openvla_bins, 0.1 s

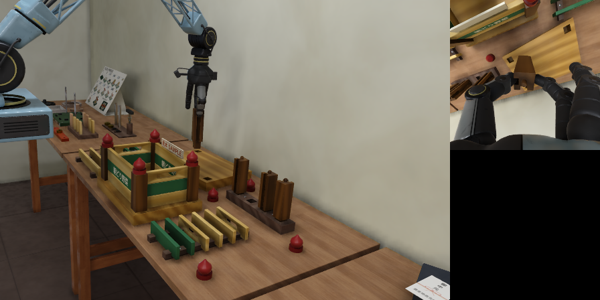R -105 -159 1642, -7 95 29, -20 -30 93, 31, tips 0 -28 175, 30 95 176, 0 26 177, -30 94 176. Base. Camera 648, 7 -95 -30

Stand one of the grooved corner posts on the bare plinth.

115 128 142 129 115 124 26 128 128 128 128 128 128 128 128 128 128 128 128 128 128 128
